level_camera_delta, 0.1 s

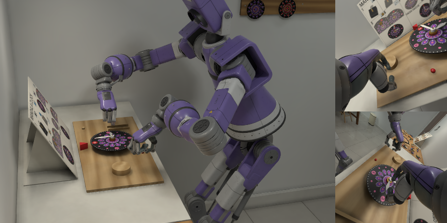R -212 829 1747, 1 100 0, 29 0 -96, 12, tips 17 27 107, 17 66 108, 7 43 73, -10 41 65. L -72 856 1534, 0 100 0, 95 0 32, 10, tips 17 -29 106, 18 -65 108, 7 -44 74, -10 -40 66. Base. Camera 921, 1 40 92, 100 -3 0

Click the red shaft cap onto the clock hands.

R495496529500529500501t500500500i500500500m500500500r500500500 L497514559500493500501t500500500i500500500m500500500r500500500 B500500500
